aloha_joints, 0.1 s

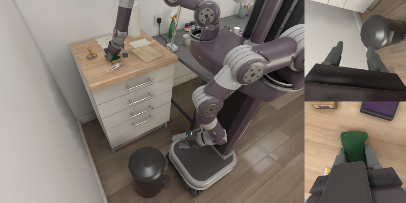R joints 47 66 -5 99 49 -14 -31, 391 -609 892, 19 -47 -86, -93 -38 1, 48. L joints -24 106 31 75 -18 -84 78, 295 7 653, 55 -59 -60, -41 43 -80, 62. Torso joints 796. Camera 651 356 1455, -35 -61 -71, -86 51 -1
[-0.426, 1.854, 0.537, 1.306, -0.315, -1.458, 1.368, 0.66, 0.828, 1.152, -0.079, 1.721, 0.861, -0.239, -0.542, 0.51, 0.796]

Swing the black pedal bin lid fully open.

[-0.428, 1.853, 0.537, 1.307, -0.312, -1.458, 1.368, 0.66, 0.829, 1.159, -0.082, 1.717, 0.875, -0.236, -0.557, 0.39, 0.796]
